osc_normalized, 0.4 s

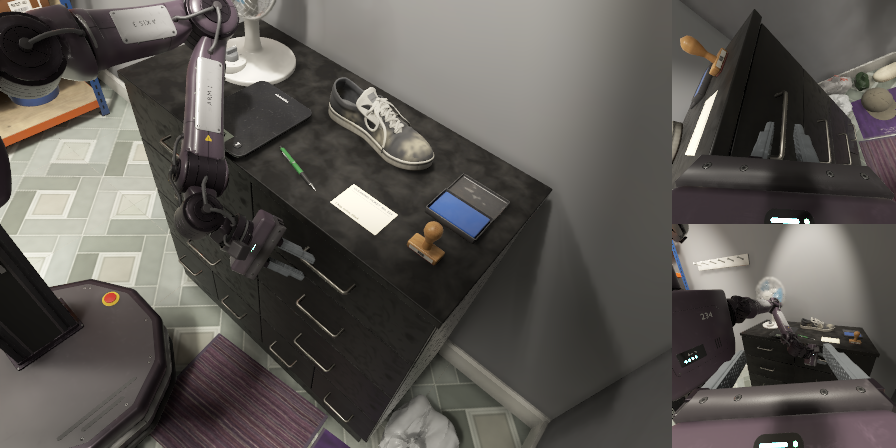R 420 -61 419, -38 92 -7, 92 38 6, 110. L 470 409 111, 69 51 -52, 0 -70 -71, 28. Camera 771 63 802, -36 52 -77, 74 66 10

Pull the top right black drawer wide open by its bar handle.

[0.003, 0.001, -0.001, 0.000, 0.000, 0.000, -1.00, 0.141, 0.112, -0.118, -0.005, 0.001, 0.001, 0.64]
